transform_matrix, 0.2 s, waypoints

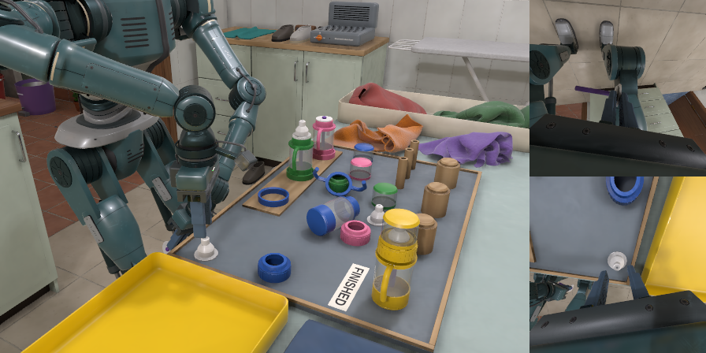R 472 -313 874, 0 0 -100, 39 -92 0, 34. L 198 -88 610, -53 -20 -83, -9 -95 28, 7. Base. Camera 891 -854 1291, -43 79 -43, 88 48 0
right matrix: 0.922 0.388 -0.002 0.472 0.388 -0.922 0.000 -0.313 -0.002 0.000 -1.000 0.874; gripper: 0.034
left matrix: 0.846 -0.092 -0.525 0.198 -0.226 -0.954 -0.197 -0.088 -0.483 0.285 -0.828 0.610; gripper: 0.007
base: 0.000 0.000 0.000

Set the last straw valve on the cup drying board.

left matrix: 0.846 -0.093 -0.525 0.199 -0.227 -0.954 -0.197 -0.088 -0.482 0.286 -0.828 0.616; gripper: 0.000
